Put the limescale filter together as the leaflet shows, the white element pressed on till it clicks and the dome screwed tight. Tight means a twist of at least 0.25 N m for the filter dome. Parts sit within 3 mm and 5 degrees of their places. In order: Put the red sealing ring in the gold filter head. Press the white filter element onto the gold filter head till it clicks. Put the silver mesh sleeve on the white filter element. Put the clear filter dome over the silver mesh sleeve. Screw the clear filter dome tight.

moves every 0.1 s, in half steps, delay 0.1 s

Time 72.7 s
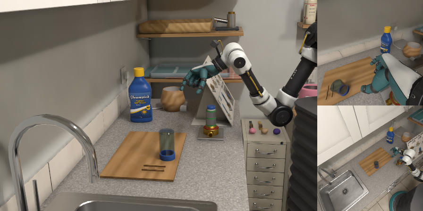C517 R524591594455577454429500570050t515502625i516591626m507543574r490540566l479539559e613618600

R461484464513462490500
R464488465513464490500
R466490465514464492500
R467492464516462491500
R467492464517462493500
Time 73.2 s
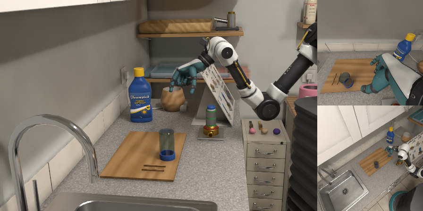C517 R516589586477585453411500545050t515502625i516591626m507543574r490540566l479539559e601611598

R470494465517462493500
R473498466516464496500
R475500465516464498500
R476500464516462497500
R476502464517462499500
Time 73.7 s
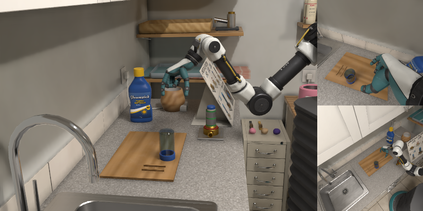C517 R509590579494592461401500515050t515502625i516591626m507543574r490540566l479539559e592603593

R478504464517462499500
R480508463518464501500
R483508464518464501500
R485510463517464504500
R485512463517462504500
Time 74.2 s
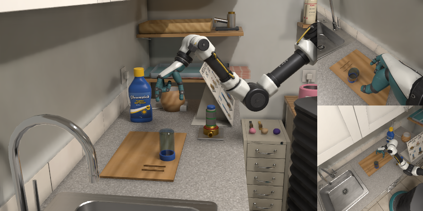C517 R504593571504597474401500485050t515502625i516591626m507543574r490540566l479539559e587597586

R486516462517462504500
R489520463518462506500
R493522464516464506500
R495526463516464508500
R498528464515464509500
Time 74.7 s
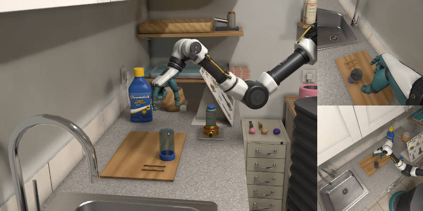C517 R501598563506599490411500455050t515502625i516591626m507543574r490540566l479539559e585594580

R500534463515464509500
R502534469513468510500
R503532477510474509500
R504524488505482507500
R504512494
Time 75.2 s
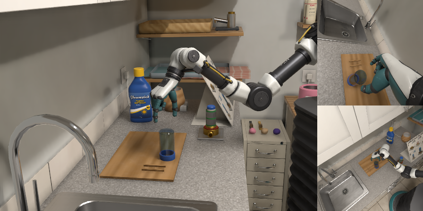C517 R501607557500600500424500435050t515502625i516591626m507543574r490540566l479539559e587595576

R503502497500498500500
hold
hold
hold
R504496498
R506508498
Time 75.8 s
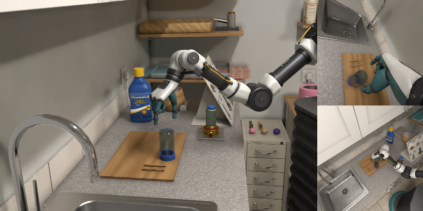C517 R501607557500600500425500434050t515502625i516591626m507543574r490540566l479539559e587595576

R508532499
R507552497
R506560498
R504556498t500502500i500499500
R504546498t500509500i500492500m500500498r500500499l500500499
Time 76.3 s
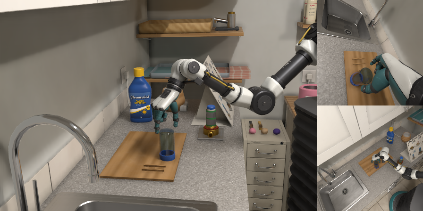C517 R502619557500600500425500434050t515503625i516591626m507543574r490540566l479539559e591600577

R502530499t500502500i500498500m499500500r500500501l501500500
Rt500511500i500490500m500500498r500500499l500500499
Rt500497500i500502500m500500501r500500501l500500501
hold
Rt500502500i499497500
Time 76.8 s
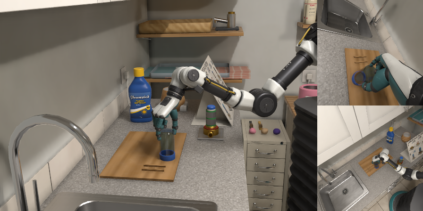C517 R502623557500600500425500434043t515507625i516587626m506543574r490540566l479539560e592601577

Rt500503500i499498500
hold
Rt500503499i500497499
Rt500503500i500498500
Rt500503500i500496500
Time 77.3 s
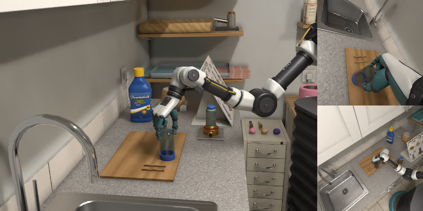C517 R502623557500600500425500434036t515512624i515582625m506543574r490540566l479539560e592601577

Rt500499500i500495500
hold
Rt500508499i501494499m500500499r500500499l500500499
Rt501518498i502488498m500500497r500500497l501500497
Rt501525496i502481496
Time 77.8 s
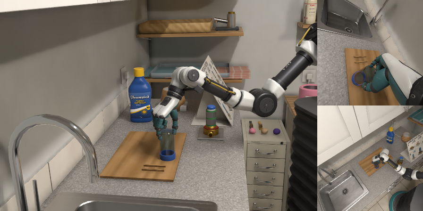C517 R502623557500600500425500434034t515512624i515579625m506543573r490540565l479539559e592601577

Rt502522497m500500497r500500497l501501497
Rt502523496i502478496m500500497r500500497l501500497
Rm500500497r500500497l500500498
Rm500500497r500500497l500500498
hold
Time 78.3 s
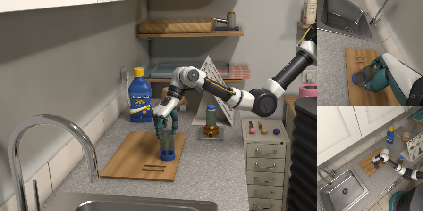C517 R502623557500600500425500434032t515514624i515579625m506543567r490540560l479539554e592601577

Rm500500497r500501497l500501498
hold
Rm500500497l500501498
R504494498m500501498r499501498
hold
hold
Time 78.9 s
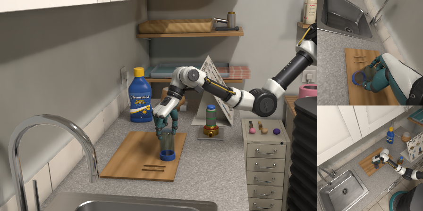C517 R502623557500600500425500434033t515514624i515579625m506544564r490541556l478541551e592601577

Rt502523496m500501499r500502499l500501499
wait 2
R502476499
R502458506
R502436530501494502500
R504428555500488500500
R503424579500480500500
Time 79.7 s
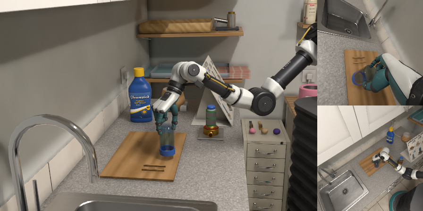C517 R502615560500600500426500433033t515514624i515579625m506545563r490543556l478542551e589599581

R505428589500474500500
R503434596500468500500
R504438598500466500500
R505442600500466500500
R505442600500466500500
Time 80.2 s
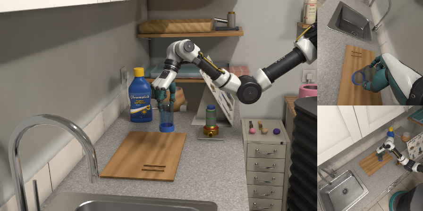C517 R502600582500600500444500417033t515514624i515579625m506545563r490543556l478542551e581590602

R505444600500470500500
R505448594499474498500
R503460570500482500500
R501470545500488500500
R502482521
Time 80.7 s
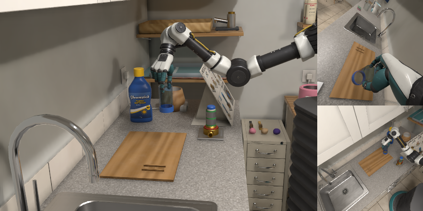C517 R502589604500600500463500407033t515514624i515579625m506545563r490543556l478542551e577577615

hold
hold
hold
hold
hold
hold
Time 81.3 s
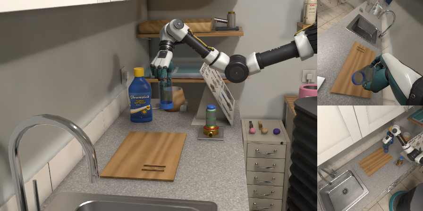C517 R502588606500600500464500407033t515514624i515579625m506545563r490543556l478542551e577576616

hold
B497502497
B489508489
R507496497 B478518478
B468526468
R518488492 B460533460
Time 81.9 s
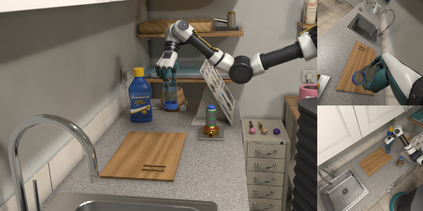C517 R513589610500600500459500409033t515514624i515579625m506545563r490543556l478542551e590577616

B456536456
B457535457
B463530462
B470524469
B481515480
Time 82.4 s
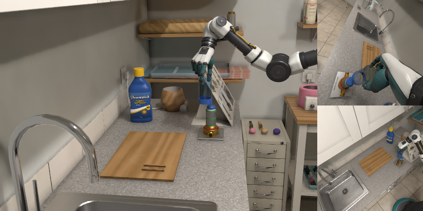C517 R548587616499600500446500416033t515514624i515579625m506545563r490543556l478542551e622576612

hold
hold
hold
hold
hold
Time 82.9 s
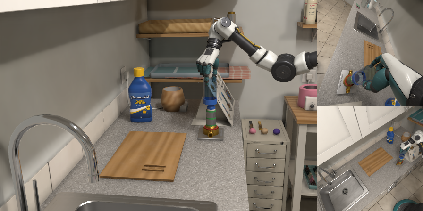C517 R549589618500600500445500416033t515514624i515579625m506545563r490543556l478542551e625576612

hold
hold
hold
hold
hold
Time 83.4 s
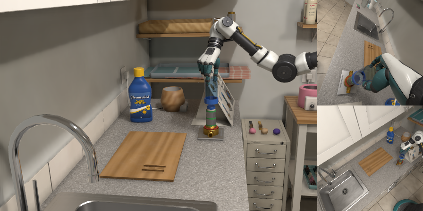C517 R550588617500600500445500416033t515514624i515579625m506545563r490543556l478542551e625576611

hold
R507504495
R508516494503500501500
R507534495
R503546498
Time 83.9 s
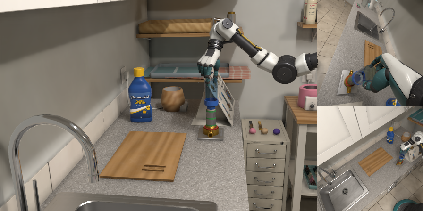C517 R550592617500600501445501416033t515514624i515579625m506545563r490543556l478542551e626579611

R502558499
R503564498t503523496
R503568498
R503564498
R503550498
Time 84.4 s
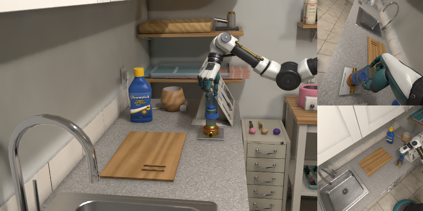C517 R550608617500600501445501416033t516514624i515579625m506545563r490543556l478542551e630586611

R502534496
R502522496
R502514496
R503508498
hold
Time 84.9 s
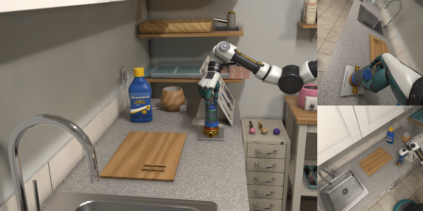C517 R550614617500600501445501416033t516513624i515579625m506545563r490543556l478542551e631588610

hold
R503498498500542500500
R503498498500586500500
R505498497500612500500
R505498497500618500500
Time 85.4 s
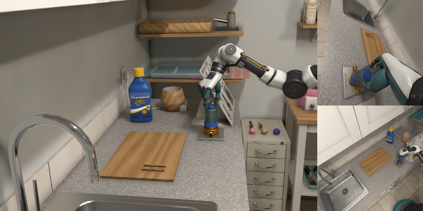C517 R550614617500600501415501447033t515514624i515579625m506545563r490543556l478542551e639597610

R502498496501618502500t502522496i502479496
R503498498501618502500
R503498498501620502500
R503498498500620500500
R503498498500618500500t503520497
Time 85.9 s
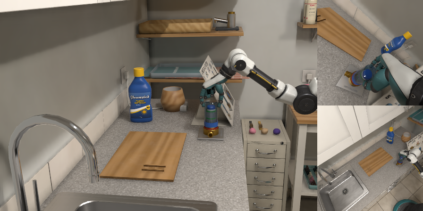C517 R550614617499600500408500539033t515515624i515580625m506545563r490543556l478542551e640606592

R503498498502618499500
R505498497502618499500
R505498497502620499500
R505498497502620499500
R505498497502616499500
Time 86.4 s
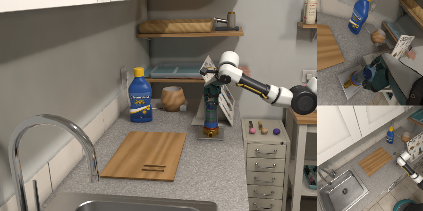C517 R550614617499600500478500598033t517515624i515580625m506545563r490543556l478542551e628598578

R505498497502606499500
R505498497500596500500
R505498497499578498500t500513498i501486498
R505498497499546498500t500503500i500497500
Rt500499500i500502500
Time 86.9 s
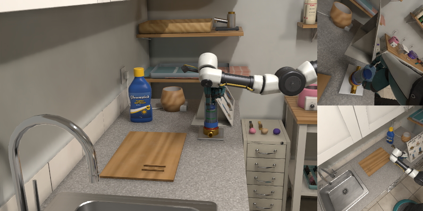C517 R550614617500600500547500589034t517514624i515581625m506545563r490543556l478542551e616578577

Rt500497500i500503500
R505498497500488500500t500493500i500506500m500500501r500500501l500500501
R503496498500460500500t499491500i500507500m500499505r500498504l500498504
R502496499500432500500t498494500i499503500m500500506r500499503l500499503
R502496499500410500500t499498500m500500506r500498506l501498505
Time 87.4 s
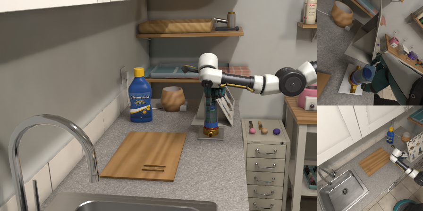C517 R550615617500600500527500596046t516505624i515588625m506544567r490541559l478540554e620586576

R503496498500394500500t499501500i500499500m500500506l501500503
R503496498501382502500m500499505r500500504l500500503
R503496498501378502500r500500502l500500502
R502494499501378502500r500500502
R502494499500376500500m500500501r500500502l501500501
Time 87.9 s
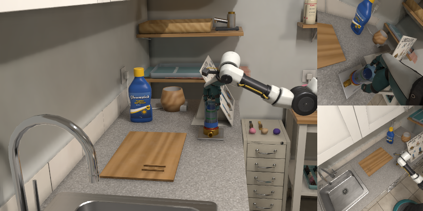C517 R550615617500600500439500579044t515506624i515587625m506544574r490540564l478540558e635604582

R502496499500378500500r500500502l501500501
R503496498500378500500
R502496496500376500500l500499501
R502494496498376501500
R501496497497376499500
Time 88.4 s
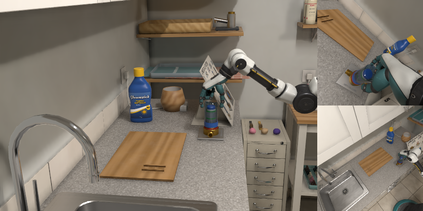C517 R550615617500600501401500490044t515506624i515587625m506544574r490540566l479539559e642604603

R502496499497378499500
R502494499497382499500
R502494499497390499500
R502494499497402499500t500504500i500495500
R502494496498432501500
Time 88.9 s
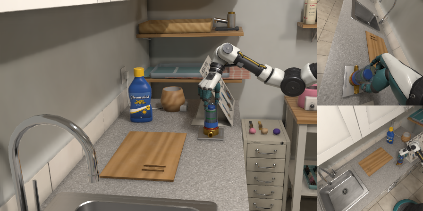C517 R550615617500600500449501414043t515507624i515586625m506544574r490540566l479539560e630587610

R505494497500466500500t500504500i500495500
R506496498500490500500t500504500i500495500
R504496499500496500500i500495500
R503496498t500499500i500495500
Rt500502500
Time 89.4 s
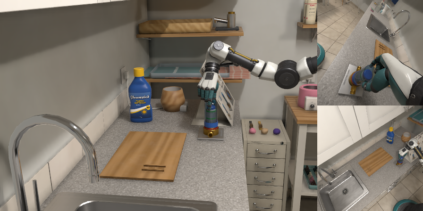C517 R550615617500600500463500407036t515511624i515580625m506544574r490540566l479539560e627582609

R503496498502528499500t500511499i501489499m500500497r500500498l500501498
R503496498500562500500t501520498i502482497r500500497l501500497
R504496499500590500500t501521497i502481496m500500497r500500497l501501497
R504496499501606502500t502522497i502479496m500500497r500500497l501501497
R503496498501618502500m500500497r500500497
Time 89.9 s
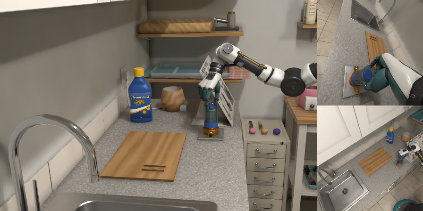C517 R550615617500600500423500436033t514514624i516579625m506544571r490540563l479540556e637595611

R502496496501624502500t502519497m500500497r500500497l500500498
R502496496500626500500m500500497r500500497l500500498
R503496498500626500500
R503496498500626500500t503519497m500500497r500501497l500501498
R504498499502626499500
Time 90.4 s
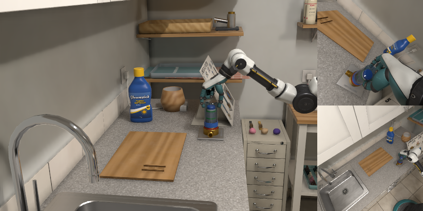C517 R550615617499600499405500532032t515514624i516580625m506544566r490541559l479540553e641606594

R503498498502626499500i501477496m500500497l500501498
R505498497503626498500m500501498r499501499
R505498497502626496500
R505498497501626497500
R505498497501622497500r500501499
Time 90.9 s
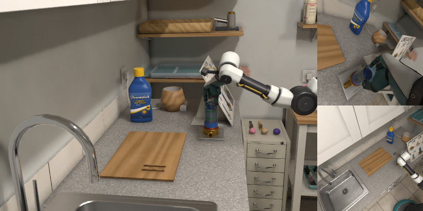C517 R550615617499600499479500598033t517514624i516580625m506545563r490542557l478541551e629598578

R507496495501608497500
R505496494501596497500
R505496494501576497500t499512498i500486498
R505496494499544498500t500502500i500498500
Rt500498500i500502500
